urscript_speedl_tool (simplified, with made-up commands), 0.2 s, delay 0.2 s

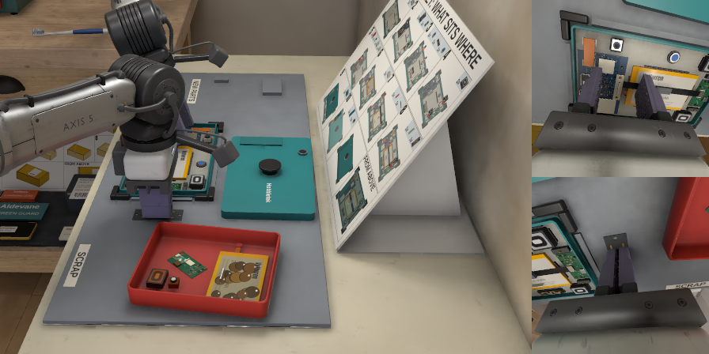R -143 495 707, 0 100 0, -1 0 -100, 3. L -136 479 901, 29 96 -1, -2 0 -100, 46. Base. Camera 518, 1 53 85, 100 -1 0

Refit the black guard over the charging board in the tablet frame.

right: speedl(in_tool([-0.001, 0.000, -0.029, 0.00, 0.00, 0.00]), a=5)
right: rq_move(255)
left: speedl(in_tool([0.059, 0.032, -0.029, -0.04, -0.08, 0.27]), a=5)
left: rq_move(130)
set_base([0.000, 0.000, 0.00])
